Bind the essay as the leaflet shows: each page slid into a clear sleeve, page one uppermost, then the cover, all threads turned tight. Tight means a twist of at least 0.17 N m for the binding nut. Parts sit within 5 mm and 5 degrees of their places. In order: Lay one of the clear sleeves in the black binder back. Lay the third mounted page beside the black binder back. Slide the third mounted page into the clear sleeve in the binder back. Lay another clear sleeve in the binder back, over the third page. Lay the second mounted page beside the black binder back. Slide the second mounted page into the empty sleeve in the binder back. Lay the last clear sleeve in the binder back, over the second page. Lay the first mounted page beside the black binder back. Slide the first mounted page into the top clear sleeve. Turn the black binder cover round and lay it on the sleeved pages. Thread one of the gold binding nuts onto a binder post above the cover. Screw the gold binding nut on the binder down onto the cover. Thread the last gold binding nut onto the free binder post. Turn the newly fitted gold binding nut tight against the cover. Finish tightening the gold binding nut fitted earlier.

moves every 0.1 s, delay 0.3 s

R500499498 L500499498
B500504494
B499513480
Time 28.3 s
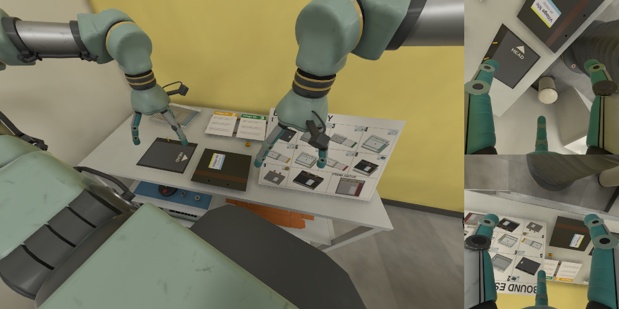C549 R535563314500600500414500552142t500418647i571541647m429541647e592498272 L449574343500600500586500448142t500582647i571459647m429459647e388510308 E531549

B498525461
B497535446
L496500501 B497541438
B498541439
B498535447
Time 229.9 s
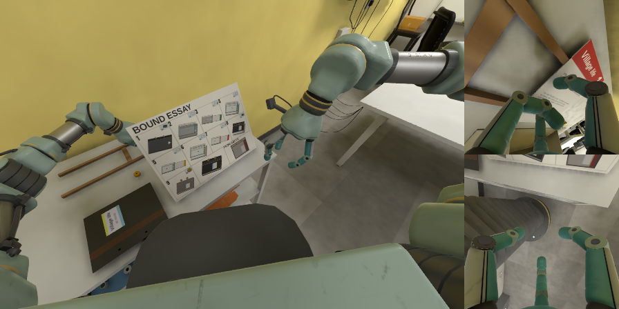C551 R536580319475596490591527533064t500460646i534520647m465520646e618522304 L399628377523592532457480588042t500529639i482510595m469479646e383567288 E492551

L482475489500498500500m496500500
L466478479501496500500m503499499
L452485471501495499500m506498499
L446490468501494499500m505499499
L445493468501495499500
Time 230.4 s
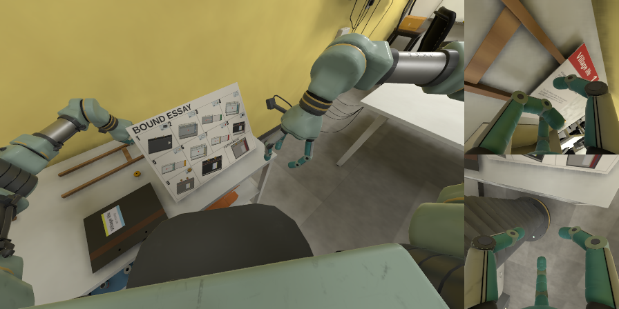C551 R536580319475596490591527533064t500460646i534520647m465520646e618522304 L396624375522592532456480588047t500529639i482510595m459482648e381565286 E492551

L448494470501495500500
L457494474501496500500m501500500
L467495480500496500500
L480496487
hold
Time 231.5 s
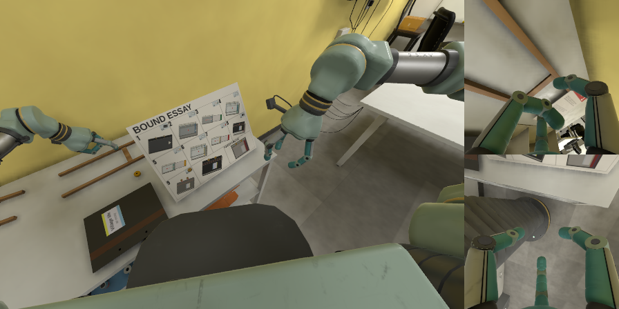C551 R536580319475596490591527533064t500460646i534520647m465520646e619522304 L368619359520592535447480582043t500529639i482510595m466481647e368561269 E492551

B500500452
B500500439
L502498499 B500500431
B500500429
B500500432
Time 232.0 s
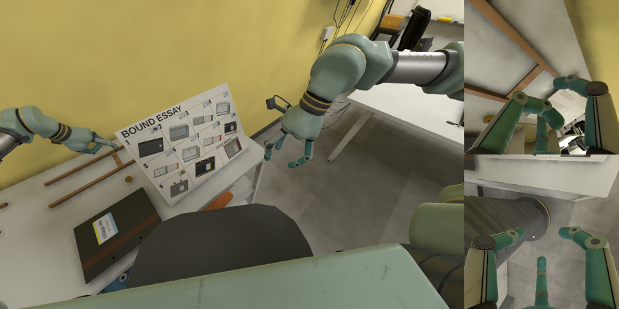C551 R536580319475596490591527533064t500460646i534520647m465520646e619522304 L368620359520591535447480582043t500529639i482510595m466480647e368561269 E492551

B500500439
B500500450
B500500465
B500500483
hold
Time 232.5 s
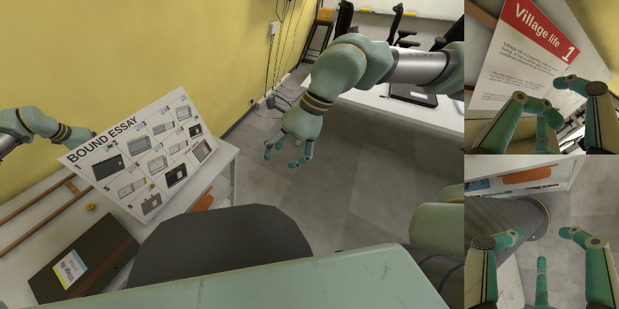C551 R536580319475596490591527533064t500460646i534520647m465520646e618522304 L368619359520592535447480582043t500529639i482510595m466480647e368561269 E492551

hold
hold
hold
hold
Lt500485499m510506501
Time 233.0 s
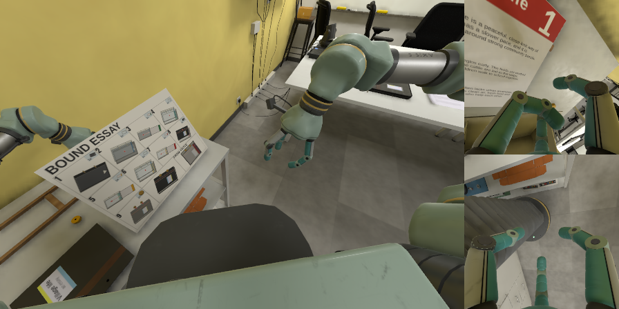C551 R536580319475596490591527533064t500460646i534520647m465520646e619522304 L368619359519592535447480582043t500529639i482510595m466480647e368561269 E492551

hold
Lm511506500
Lm508504499
hold
Lt500500501
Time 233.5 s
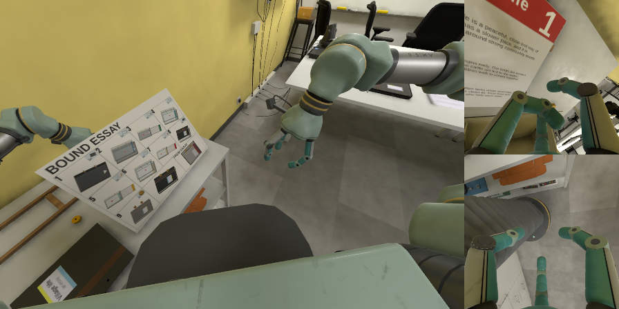C551 R536580319475596490591527533064t500460646i534520647m465520646e618522304 L368619359520592535447480582029t500516639i482510595m473485648e368561269 E492551

Lt500501501
Lm501501500
hold
hold
Lt500511501
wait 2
Lt500502500
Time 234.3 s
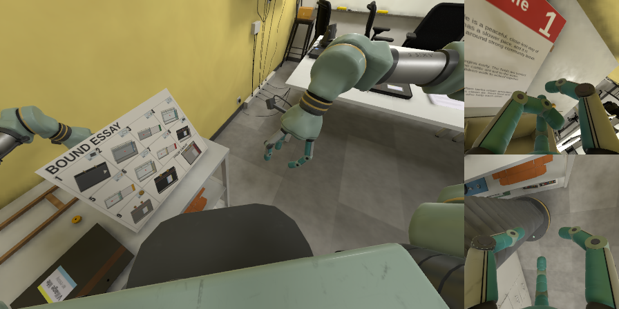C551 R536580319475596490591527533064t500460646i534520647m465520646e619522304 L368620359520592535447480582023t500515639i482510595m480489647e368561269 E492551

hold
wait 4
Lt500538506i530483547
Lt500535506i538478551
hold
Lt500510500
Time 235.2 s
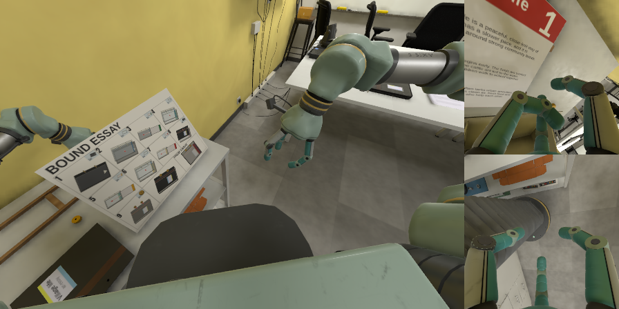C551 R536580319475596490591527533064t500460646i534520647m465520646e619522304 L368620359520592535447480582030t500526641i482510597m480489647e368561269 E492551

Lt500505500
Lt500501500
Lt500491500
Lt500484500
Lt500485500
